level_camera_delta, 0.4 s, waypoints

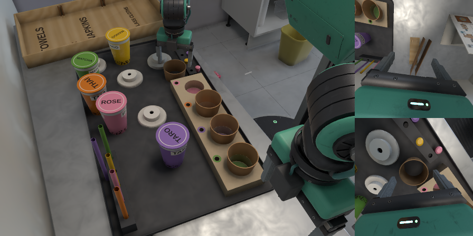R -14 686 854, 0 100 0, 97 0 -23, 99. L 161 419 187, 0 100 1, 35 0 -94, 99. Camera 1516, 0 76 65, 100 1 0

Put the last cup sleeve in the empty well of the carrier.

R500533500499500500497 L500500500
